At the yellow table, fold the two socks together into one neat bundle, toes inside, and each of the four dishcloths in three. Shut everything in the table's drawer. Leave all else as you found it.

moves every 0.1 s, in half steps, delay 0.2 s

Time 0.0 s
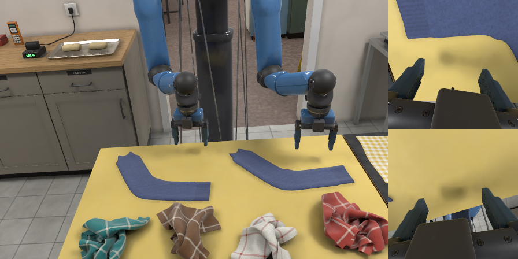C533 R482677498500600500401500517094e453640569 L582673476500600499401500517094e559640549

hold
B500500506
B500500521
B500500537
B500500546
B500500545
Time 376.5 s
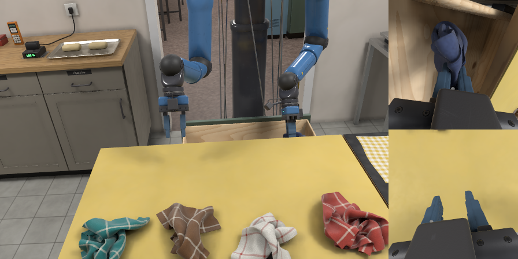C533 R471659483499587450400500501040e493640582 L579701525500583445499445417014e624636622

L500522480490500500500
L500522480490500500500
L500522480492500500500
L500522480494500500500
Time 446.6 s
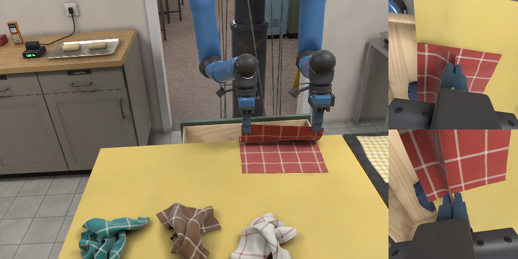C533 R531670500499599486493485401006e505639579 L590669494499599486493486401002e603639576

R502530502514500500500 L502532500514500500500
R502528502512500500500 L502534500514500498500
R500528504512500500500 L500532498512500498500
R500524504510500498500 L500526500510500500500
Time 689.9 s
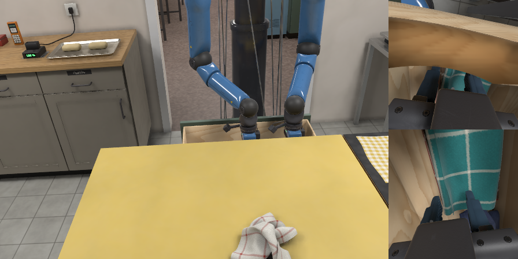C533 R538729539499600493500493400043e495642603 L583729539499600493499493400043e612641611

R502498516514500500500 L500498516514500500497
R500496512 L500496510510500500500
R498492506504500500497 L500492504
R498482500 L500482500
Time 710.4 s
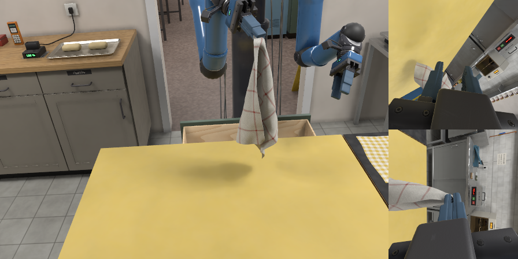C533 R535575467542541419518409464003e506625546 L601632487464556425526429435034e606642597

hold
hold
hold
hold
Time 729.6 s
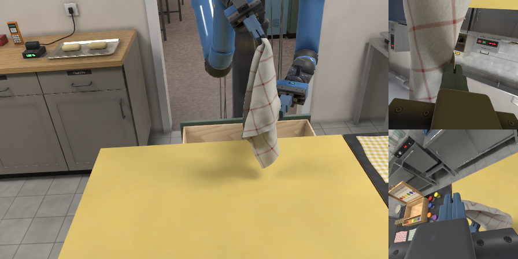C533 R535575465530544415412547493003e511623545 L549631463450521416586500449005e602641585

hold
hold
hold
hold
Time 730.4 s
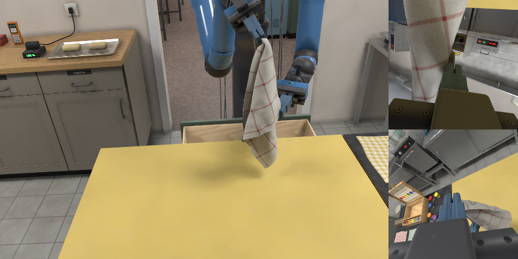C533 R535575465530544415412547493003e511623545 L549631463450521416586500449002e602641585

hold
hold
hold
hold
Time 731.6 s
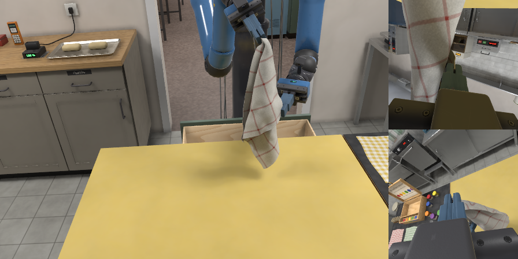C533 R535576464530545416409540489003e511622544 L551630463451524416585494448002e602641584

R496502496496486530500 L532478498500504474500
R496502496496486530500 L532480498500504474500
R496504496498486530500 L530480496498504476500
R498504496498486530500 L530478496498504476500
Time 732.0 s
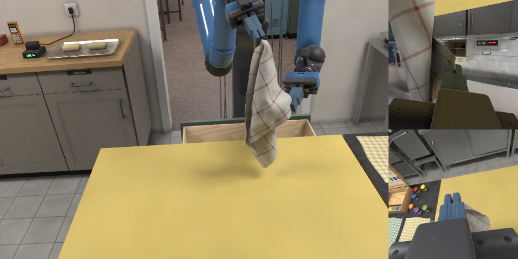C533 R535576463528549417404521480003e511621542 L558625462453531417582480446002e602640581

R498504496496486530500 L530478496500502474500
R498504496496486530500 L528478496498502474500
R498504496496486532500 L526478496498504474500
R498506496496486532500 L526478496500504476500
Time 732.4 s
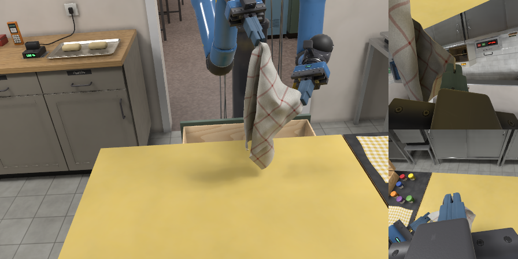C533 R534577462525553419405498469003e512619540 L564621461458539418575464444002e602639576

R498506496496486530500 L526478496500504476500
R496506494496486530500 L524478496498504474500
R496506494496486530500 L522476496498504474500
R498506496496486530500 L522476496498502476500
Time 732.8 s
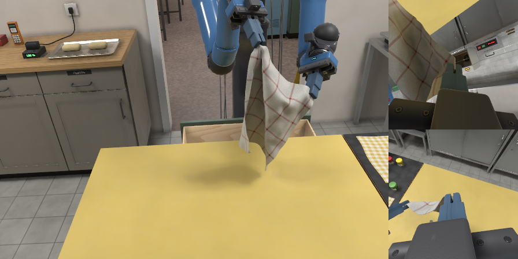C533 R533578461521557420412475459003e513618539 L570616460463545419565450443002e602638571

R498506496496486530500 L522478498498502476500
R498508496496486530500 L520478496500504474500
R498510496496486530500 L520478496500504474500
R498512496496486530500 L520476496498504474500
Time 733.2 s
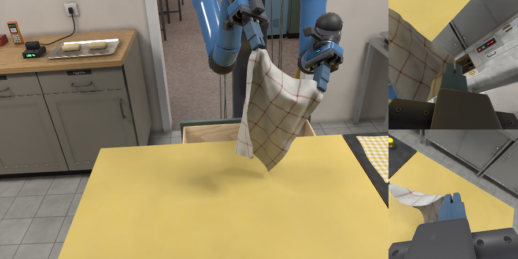C533 R533580460515559421428452450003e515618539 L576611459472551419551436442002e601635563

R498514496496486530500 L518476496498504474500
R496516496496486530500 L518476496500502476500
R496518494496486532500 L518476496500502476500
R498520494496486532500 L516476496498504474500
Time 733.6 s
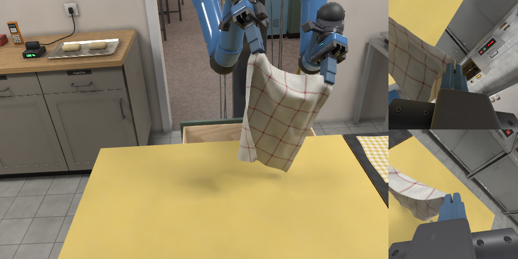C533 R532583459510560421447436445003e516619541 L580606458480555419536427441002e600632557

R498520496496486530500 L516476494498504474500
R498522496496486530500 L516476494498504476500
R498522494496486530500 L514476496498504474500
R498522494496486530500 L512476496500504474500
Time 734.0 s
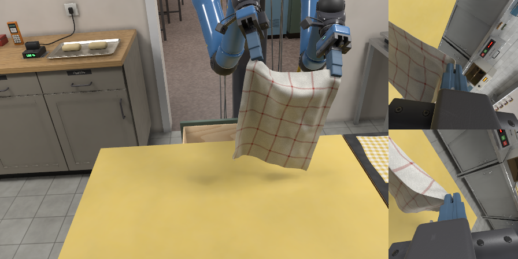C533 R532588458505559420470424442003e516622544 L584600457488557419520421442002e599630552

R496524496496486528500 L512474494500504476500
R498520498496488522500 L510480496498502482500
R500512498498492516500 L506486498498500488500
R500504498 L502494500500500492500
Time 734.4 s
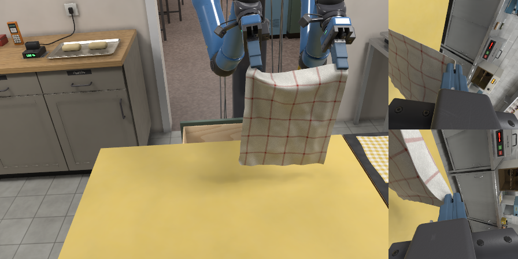C533 R531593456501558418494419442003e516625548 L587595455497558418503419442002e597627548

R500500500500500502500 L502498500
hold
hold
hold
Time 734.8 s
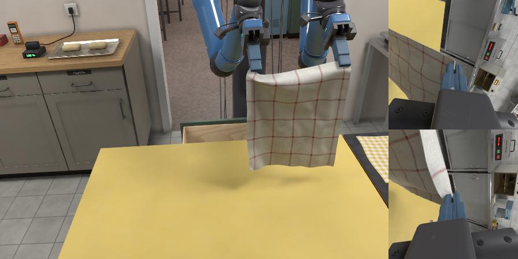C533 R531594456499558418499418442003e516625548 L587594455499558418499418442002e596626547

hold
hold
hold
hold
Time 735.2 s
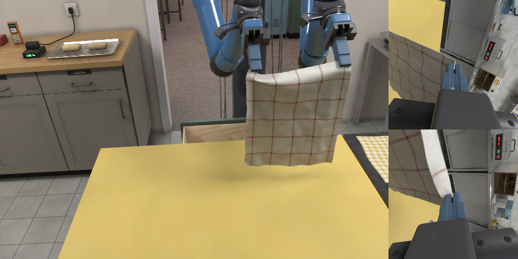C533 R531594456499558418499418442003e516625548 L587594455499558418499418442002e596626547

hold
hold
hold
hold
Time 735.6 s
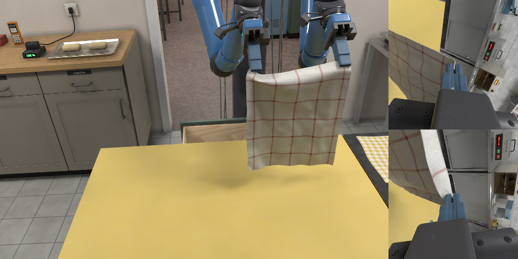C533 R531594456499558418499418442003e516625548 L587594455499558418499418442002e596626547

hold
hold
hold
hold
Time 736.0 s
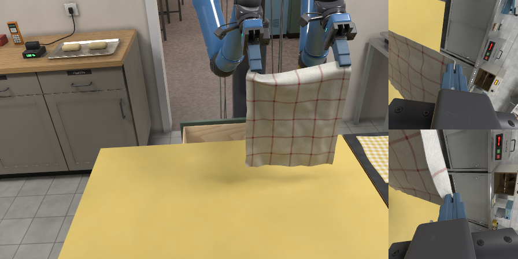C533 R531594456499558418499418442003e516625548 L587594455499558418499418442002e596626547

hold
hold
hold
hold
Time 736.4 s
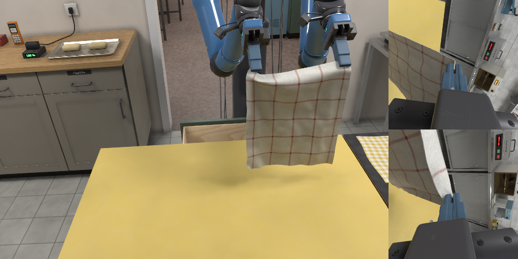C533 R531594456499558418499418442003e516625548 L587594455499558418499418442002e596626547

hold
hold
hold
hold
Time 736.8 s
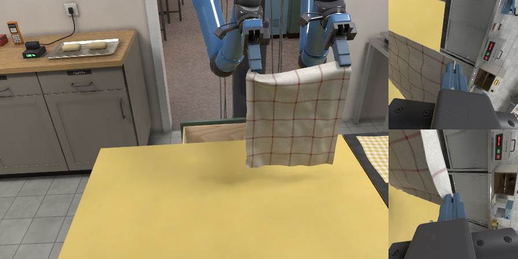C533 R531594456499558418499418442003e516625548 L587594455499558418499418442002e596626547

R504504484 L504500484
R508508466502500500500 L508502466502502500500
R512514454504500500500 L512508454504502500500
R514522448504500500500 L516514450504500500500
R512526456504500500500 L514518458504500500500
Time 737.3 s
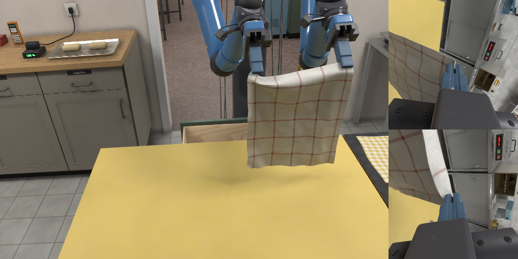C533 R532595453499558419499419442003e516624547 L588594452499558419499419442002e597625545

R508530472504500502500 L510520470504500500500
R504532488504500500500 L506524486504500500500
R502536502504500500500 L502530502504500500500
R500542512504500500500 L500540512504500500500
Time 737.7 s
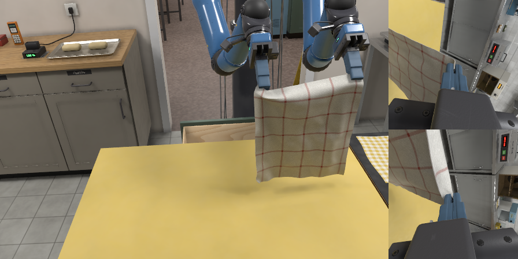C533 R535602442499561421500421439003e517621544 L591599442499562421499421438002e599622541

R500548518504498500500 L500548518504500500500
R500548522 L500550524
R500546526502500500500 L500546528502500500500
R500544536 L498544536
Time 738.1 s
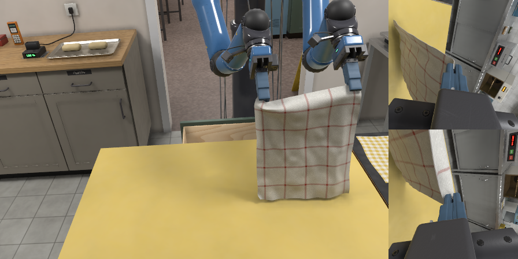C533 R535610444499564423500423436003e515625548 L591607444499564423499423436002e599626546

R500542544 L500542544
R500542552 L500540552
R500540556 L500540558
R500538560 L500540562
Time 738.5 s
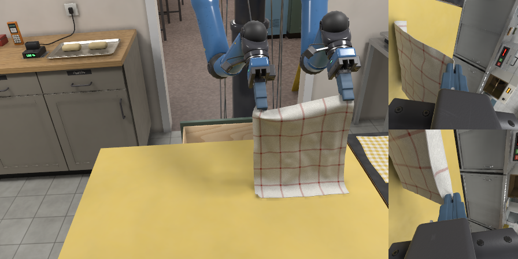C533 R535622453500564423500423436003e512632561 L591619453499564423499423436002e601634560

R500538562 L500540562
R498538560 L500538562
R500538558 L500538560
R500538558 L500538560
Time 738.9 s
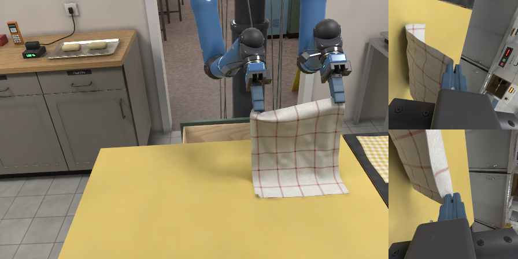C533 R535629465500564423500423436003e510637571 L591627465499564423499423436002e602638572

R500536560 L500536560
R500534560 L500534560
R500534560 L500534560
R500534558 L500534560
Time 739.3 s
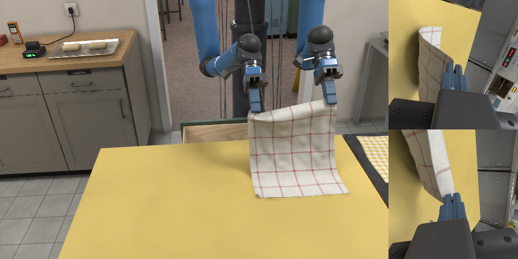C533 R535638478500564423500423436003e505641585 L592635478499564423499423436002e605641589

R500532556 L502532558
R498530554 L502530556
R500526552 L500528552
R500526550502500500500 L500526550502500500500
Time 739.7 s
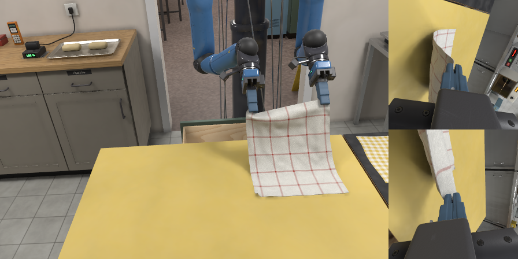C533 R535645491499564423500423436003e498642598 L592642491499564423499423436002e608641606

R500526548504500500500 L500526548504500500500
R500524546504500500500 L500524548504500500500
R500524544504500500500 L500524546506500498500
R500522544506500500500 L500522544506500498500
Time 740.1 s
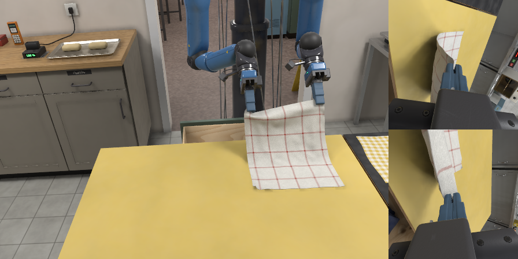C533 R535651503499565424499424435003e491641608 L592648503499565424500424435002e612639619

R500520540508500500500 L500520540506500500500
R500514530 L500514532506500500500
R500510520504500500500 L500510520
R500504510 L500506510
